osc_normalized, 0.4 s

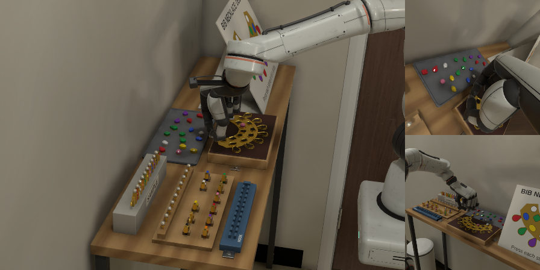R 576 96 910, 0 -1 -100, 46 -89 0, 0, tips 24 52 155, 26 79 157, 9 63 94, -14 59 84, -31 58 76. Base. Camera 338 1573 1685, 16 -87 -46, -98 -19 4

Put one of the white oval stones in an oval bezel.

[-0.294, -0.279, 0.039, -0.001, 0.012, 0.771, 0.99, 0.000, 0.000, 0.000, 0.000, 0.000, 0.000, 0.000, 0.000, 0.000, 0.000, 0.000, 0.000, 0.000, 0.000, 0.000, 0.000, 0.000, 0.000]
